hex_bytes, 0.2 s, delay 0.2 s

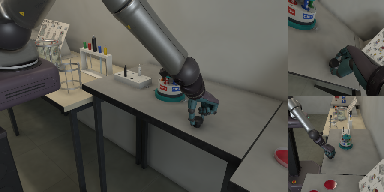R 195 394 643, 3 100 2, 75 -4 66, 23, tips 15 20 124, 15 72 126, 7 44 74, -10 41 66, -22 40 59. Base. Camera 422, 1 43 90, 100 -2 0

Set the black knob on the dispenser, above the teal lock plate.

94B8B3636800800800F1A80D84A7E680E7B67E68008008008017FA7F38028007EF800800800
